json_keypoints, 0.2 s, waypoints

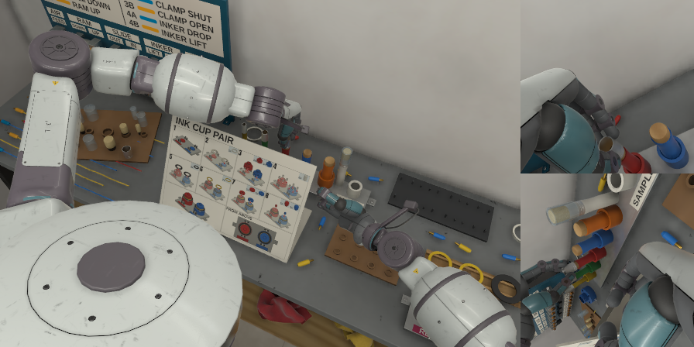R 631 4 190, -2 97 26, 45 24 -86, 11, tips 24 36 133, 26 80 136, 9 55 93. L 772 176 147, 2 0 -100, -98 -21 -2, 15, tips 22 -39 153, 34 -75 155, 9 -74 155. Base. Camera 40 -209 1059, 51 33 -80, 55 -84 1
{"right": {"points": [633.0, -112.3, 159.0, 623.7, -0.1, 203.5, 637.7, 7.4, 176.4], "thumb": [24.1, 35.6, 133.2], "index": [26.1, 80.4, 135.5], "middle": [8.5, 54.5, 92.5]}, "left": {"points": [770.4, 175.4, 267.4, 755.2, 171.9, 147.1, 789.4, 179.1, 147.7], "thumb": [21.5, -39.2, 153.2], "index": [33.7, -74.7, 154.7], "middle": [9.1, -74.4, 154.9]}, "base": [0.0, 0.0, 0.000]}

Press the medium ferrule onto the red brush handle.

{"right": {"points": [632.9, -112.0, 159.1, 623.7, 0.2, 203.5, 637.7, 7.7, 176.4], "thumb": [24.1, 36.4, 133.2], "index": [26.1, 80.3, 135.5], "middle": [8.5, 54.6, 92.6]}, "left": {"points": [770.4, 175.4, 263.4, 762.3, 173.4, 143.3, 782.3, 177.6, 143.6], "thumb": [23.5, -56.2, 148.2], "index": [32.7, -66.7, 151.7], "middle": [8.1, -66.4, 151.9]}, "base": [-0.1, 0.0, 0.000]}
